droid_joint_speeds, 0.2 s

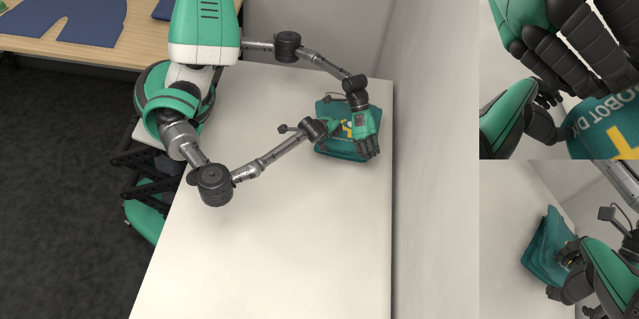R joints 111 54 -86 104 110 -49 -44, 576 -79 100, 31 13 -94, 9 98 16, 46, tips 15 16 124, 21 78 125, 4 77 125, -13 78 122, -27 80 109. L joints 109 7 -80 54 92 -58 -56, 710 -79 100, 48 6 -88, 1 100 7, 46, tips 15 -16 125, 21 -77 125, 4 -77 126, -12 -78 122, -28 -80 109. Torso joints 120. Base. Camera 530 -1213 1268, -14 64 -75, 98 22 0

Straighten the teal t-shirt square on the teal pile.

[0.14, -0.03, 0.07, -0.07, 0.02, -0.26, 0.05, 0.52, 0.000, 0.000, 0.000, 0.000, 0.000, 0.000, 0.000, 0.000, 0.000, 0.000, 0.000, 0.000, 0.000, 0.000, 0.000, 0.07, -0.10, 0.11, -0.14, 0.06, -0.07, -0.02, 0.52, 0.000, 0.000, 0.000, 0.000, 0.000, 0.000, 0.000, 0.000, 0.000, 0.000, 0.000, 0.000, 0.000, 0.000, 0.000, 0.000, 0.000, 0.000, 0.00]
